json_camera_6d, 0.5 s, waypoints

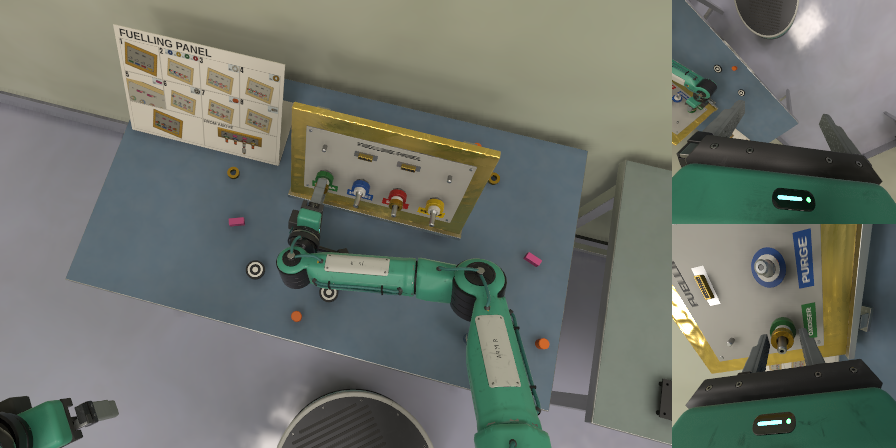R -35 -77 1205, 24 -81 53, -9 53 84, 44. L -338 257 646, 0 26 97, -91 41 -11, 110. Base. Camera 1324, 0 -26 -97
{"right": {"position": [-0.035, -0.077, 1.205], "rotation": [0.966, 0.252, -0.054, -0.091, 0.530, 0.843], "gripper": 0.044}, "left": {"position": [-0.338, 0.257, 0.646], "rotation": [0.425, 0.873, -0.238, -0.905, 0.411, -0.108], "gripper": 0.110}, "base": [0.000, 0.000, 0.000]}

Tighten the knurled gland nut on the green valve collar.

{"right": {"position": [-0.035, -0.078, 1.205], "rotation": [0.563, -0.328, -0.759, 0.789, 0.488, 0.374], "gripper": 0.044}, "left": {"position": [-0.338, 0.257, 0.646], "rotation": [0.425, 0.873, -0.238, -0.905, 0.411, -0.109], "gripper": 0.110}, "base": [0.000, 0.000, 0.000]}
